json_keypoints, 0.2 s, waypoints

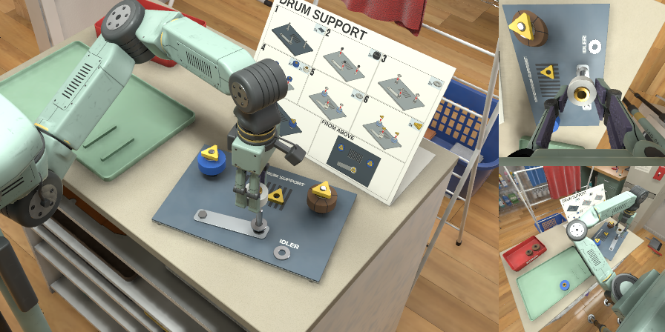R 496 -330 124, -1 1 -100, -96 -27 0, 44. Base. Camera -75 -801 980, 52 44 -73, 65 -76 0
{"arm": {"points": [496.9, -331.2, 243.7, 527.0, -321.1, 123.7, 465.3, -338.2, 123.8]}, "base": [0.0, 0.0, 0.000]}

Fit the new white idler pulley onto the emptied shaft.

{"arm": {"points": [498.2, -341.8, 227.6, 524.2, -333.7, 107.6, 471.3, -348.7, 107.7]}, "base": [-0.2, -0.1, 0.000]}
